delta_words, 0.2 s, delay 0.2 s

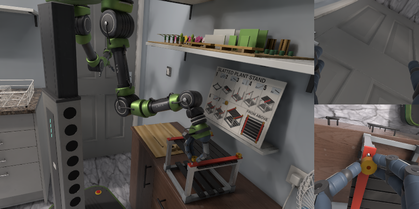R 192 443 691, -1 100 2, -62 -2 79, 16, tips 0 -16 144, 12 18 146, -12 17 146. L -469 360 1947, 1 88 48, -74 33 -59, 126, tips 0 75 145, 12 -74 147, -12 -74 147. Base. Camera 1471, 3 32 95, 100 -8 0

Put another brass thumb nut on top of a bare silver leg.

R left 7 down 14 near 4 tipaway 1 tipleft 1 close 15t500513495i500489496m500487495 L right 0 B500500500
